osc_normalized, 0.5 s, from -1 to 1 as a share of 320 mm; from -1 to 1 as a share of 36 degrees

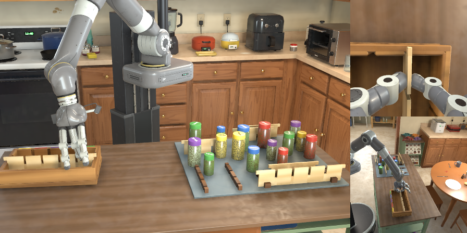R 314 -533 83, 25 4 -97, 76 -63 17, 0, tips 0 -13 175, 30 96 176, 0 10 177, -30 94 176. Base. Camera 1414 -1100 660, -69 63 -35, 67 74 0

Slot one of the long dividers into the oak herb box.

[-0.002, 0.000, -0.018, -0.004, -0.010, -0.002, 1.00, 0.000, -0.066, 0.031, 0.000, 0.000, 0.000, 0.000, 0.096, 0.056, 0.000, 0.000, 0.000, 0.000, 0.000, 0.000]
